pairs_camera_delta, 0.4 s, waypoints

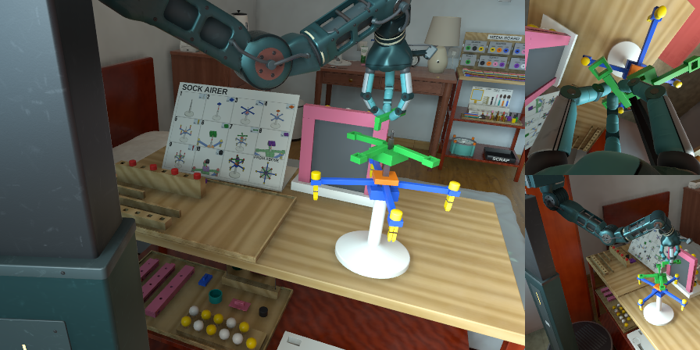R 269 -137 877, 6 92 39, -37 38 -85, 10, tips 0 -11 149, 16 9 152, -9 5 149. Base. Camera 1340, 3 -91 -42

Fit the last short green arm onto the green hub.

position x=+15 y=+15 z=-6 rotation rx=+0.1 ry=+0.3 rz=-0.3 grip=-10 thumb thumb_x=+0 thumb_y=+6 thumb_z=-3 index index_x=-16 index_y=-9 index_z=-8 middle middle_x=+9 middle_y=-5 middle_z=-6 | base forward=+0 left=+0 turn_left=+0.0
